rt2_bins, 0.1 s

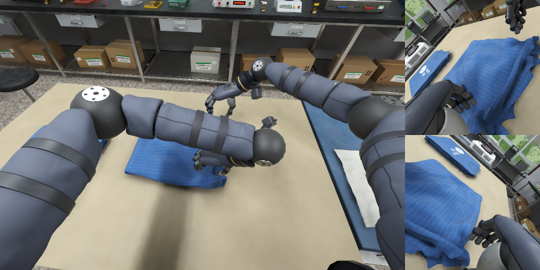R 638 -138 80, 2 8 -100, 24 97 9, 48, tips 15 16 125, 21 78 126, 4 78 126, -13 79 122, -28 80 109. L 406 -80 82, 2 3 -100, -65 -76 -4, 48, tips 15 -16 124, 21 -78 125, 4 -78 126, -13 -78 122, -28 -81 109. Base. Head -7 49. Camera 128 -9 548, 66 -8 -75, -12 -99 0

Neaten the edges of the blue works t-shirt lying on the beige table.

0 128 129 128 127 129 128 129 128 128 128 128 128 128 128 128 128 128 128 128 128 128 128 128 128 128 127 129 138 128 128 128 128 128 128 128 128 128 128 128 128 128 128 128 128 128 128 128 128 128
